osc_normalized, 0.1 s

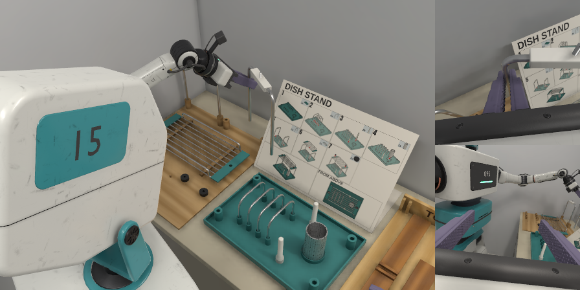R 340 -246 326, -34 94 -7, 94 34 -2, 128. L 673 443 282, 77 -9 -63, -12 -99 0, 9. Base. Camera 29 -368 990, 39 62 -68, 81 -58 -7

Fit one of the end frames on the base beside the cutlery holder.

[0.000, 0.000, 0.000, 0.000, 0.000, 0.000, -1.00, -0.011, -0.154, 0.007, -0.002, 0.001, -0.084, 1.00, 0.000, 0.000, 0.000]
